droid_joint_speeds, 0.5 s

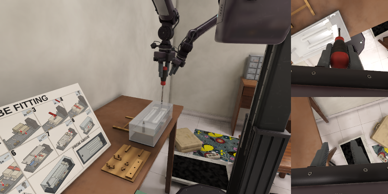R joints 76 105 -114 122 -31 -27 -68, 345 -462 204, 39 -14 -91, -34 -94 0, 46. L joints 95 -13 -108 86 -71 6 -30, 357 -135 261, 0 0 -100, -63 -78 0, 29. Torso joints 916. Base. Camera 216 727 454, 25 -90 -35, -96 -27 2

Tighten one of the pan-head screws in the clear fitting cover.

[0.00, 0.00, 0.00, 0.00, 0.00, 0.00, 0.00, 0.59, -0.02, 0.01, 0.02, -0.01, -0.03, -0.01, 1.92, 0.82, -0.001, 0.000, 0.000, 0.000]
